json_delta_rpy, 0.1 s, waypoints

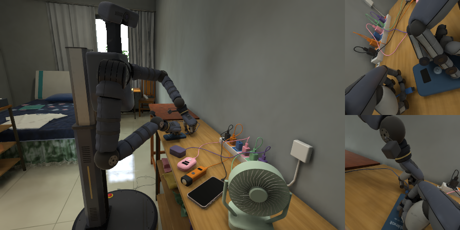R 370 64 27, 16 54 -83, 91 26 34, 0, tips 21 44 80, 18 45 123, 6 43 75, -10 40 66, -21 35 61. L 486 93 3, 13 12 -98, -50 86 4, 0, tips 18 -37 107, 23 -51 108, 7 -45 63, -10 -43 56, -22 -42 51. Base. Camera 182 -942 442, 17 95 -28, 99 -17 3

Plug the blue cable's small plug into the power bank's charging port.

{"right": {"position": {"x": -1.3, "y": -0.3, "z": -18.0}, "rotation": {"roll": -1.3, "pitch": 1.0, "yaw": 0.1}, "thumb": {"thumb_x": 1.0, "thumb_y": 0.8, "thumb_z": 1.1}, "index": {"index_x": -1.0, "index_y": 2.6, "index_z": 0.9}, "middle": {"middle_x": 0.1, "middle_y": -0.1, "middle_z": -0.1}, "ring": {"ring_x": -0.3, "ring_y": 0.0, "ring_z": 0.9}, "little": {"little_x": 0.2, "little_y": 0.0, "little_z": 0.0}}, "left": {"position": {"x": 2.1, "y": 1.6, "z": -2.0}, "rotation": {"roll": 0.0, "pitch": 0.3, "yaw": -0.3}, "grip": 0.01, "thumb": {"thumb_x": 0.9, "thumb_y": -7.7, "thumb_z": -4.3}, "index": {"index_x": -1.7, "index_y": 6.4, "index_z": -4.5}, "middle": {"middle_x": 0.0, "middle_y": -0.1, "middle_z": 0.7}, "ring": {"ring_x": -0.3, "ring_y": 0.6, "ring_z": 0.5}, "little": {"little_x": 0.7, "little_y": 0.0, "little_z": 0.9}}, "base": {"forward": 0.1, "left": 0.0, "turn_left": 0.0}}
